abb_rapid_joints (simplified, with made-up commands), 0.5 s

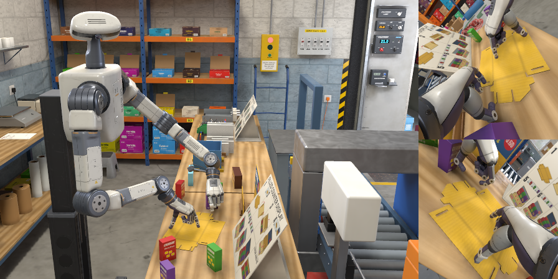R joints 0 15 -51 98 -20 -62 55, 387 -26 23, 0 0 -100, 100 10 0, 71, tips 14 -12 123, 15 105 124, 6 44 74, -10 40 66, -22 39 60. L joints 40 32 -72 69 97 -44 -73, 497 106 35, 1 -7 -100, -9 99 -7, 33, tips 15 -14 109, 15 -80 110, 6 -44 74, -10 -40 66, -22 -39 60. Torso joints 912. Base. Camera 500 -1611 890, -1 96 -29, 100 1 1
T_ROB_R: MoveAbsJ [0.3,15.1,-51.5,97.5,-19.9,-61.7,54.8], v10, fine, tool0;
T_ROB_R: g_MoveTo 71.0;
T_ROB_R: Set_thumb [14.3,-11.7,122.9];
T_ROB_R: Set_index [15.4,105.0,123.6];
T_ROB_R: Set_middle [6.0,43.6,74.1];
T_ROB_R: Set_ring [-9.8,40.2,65.9];
T_ROB_R: Set_little [-21.5,39.1,60.0];
T_ROB_L: MoveAbsJ [39.5,31.7,-71.9,68.6,96.8,-43.6,-73.2], v10, fine, tool0;
T_ROB_L: g_MoveTo 33.0;
T_ROB_L: Set_thumb [15.4,-13.7,109.1];
T_ROB_L: Set_index [15.3,-79.7,109.9];
T_ROB_L: Set_middle [6.0,-43.7,74.0];
T_ROB_L: Set_ring [-9.7,-40.3,66.1];
T_ROB_L: Set_little [-21.6,-39.2,59.7];
Set_torso [912.4];
Set_base [0.0,0.0,0.0];

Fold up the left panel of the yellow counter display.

T_ROB_R: MoveAbsJ [0.1,15.2,-51.4,98.4,-19.8,-62.3,54.5], v10, fine, tool0;
T_ROB_R: g_MoveTo 69.7;
T_ROB_R: Set_thumb [15.4,-7.3,123.9];
T_ROB_R: Set_index [15.4,103.1,124.5];
T_ROB_R: Set_middle [6.0,43.6,74.2];
T_ROB_R: Set_little [-21.3,39.2,60.1];
T_ROB_L: g_MoveTo 33.3;
T_ROB_L: Set_thumb [15.3,-13.5,109.2];
T_ROB_L: Set_index [14.9,-79.4,109.6];
T_ROB_L: Set_middle [6.0,-43.7,74.1];
T_ROB_L: Set_ring [-9.8,-40.4,66.2];
T_ROB_L: Set_little [-21.4,-39.2,59.8];
Set_base [0.0,-0.1,0.0];
